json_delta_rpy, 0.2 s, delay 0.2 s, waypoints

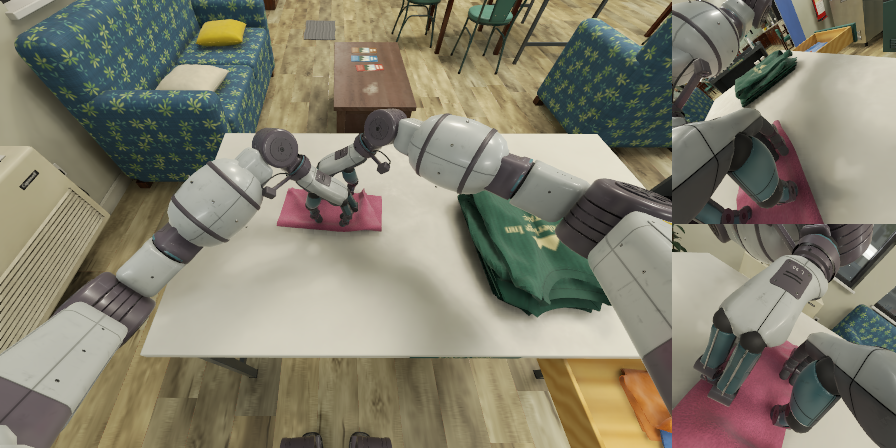R 724 2 824, -1 2 -100, 10 99 2, 46, tips 21 25 153, 30 91 155, 6 91 155. L 628 14 827, 0 -3 -100, 9 100 -3, 46, tips 21 -25 153, 30 -91 154, 6 -91 154. Base. Head 0 55. Camera 191 0 1425, 57 0 -82, 0 -100 0

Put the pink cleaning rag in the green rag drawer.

{"right": {"position": {"x": 0.0, "y": 0.0, "z": -8.0}, "thumb": {"thumb_x": 0.1, "thumb_y": -0.2, "thumb_z": 0.0}, "index": {"index_x": -0.1, "index_y": -0.5, "index_z": 0.0}, "middle": {"middle_x": 0.0, "middle_y": -0.3, "middle_z": 0.0}}, "left": {"position": {"x": 0.0, "y": 0.0, "z": -8.0}, "thumb": {"thumb_x": 0.1, "thumb_y": -0.4, "thumb_z": 0.0}, "index": {"index_x": -0.1, "index_y": 0.4, "index_z": 0.0}, "middle": {"middle_x": 0.1, "middle_y": 0.0, "middle_z": 0.0}}, "base": {"forward": -0.2, "left": -0.3, "turn_left": 0.0}, "head": {"pan": 0.0, "tilt": -0.1}}
